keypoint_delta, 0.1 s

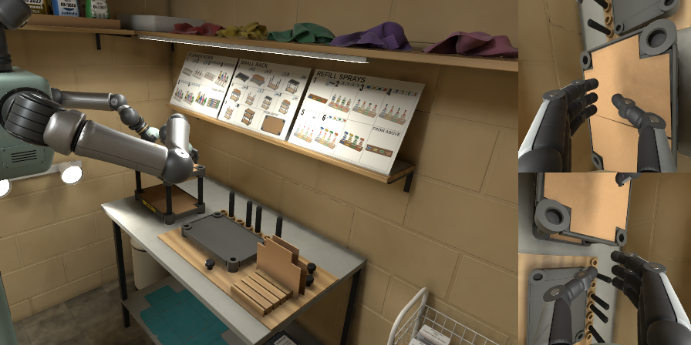R -271 529 1398, 16 73 67, 41 -66 62, 20, tips 0 -20 145, 23 18 147, 0 18 147, -23 18 147. L -383 536 1518, 65 74 17, -65 66 -38, 20, tips 0 20 145, 23 -18 146, 0 -18 147, -23 -18 146. Base. Camera 1619, 2 37 93, 100 -6 0

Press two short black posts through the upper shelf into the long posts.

R500500500497502497501496503t500500500i500500500m500500500r500500500 L500500500497503498502497501t500500500i500500500m500500500r500500500 B523447496
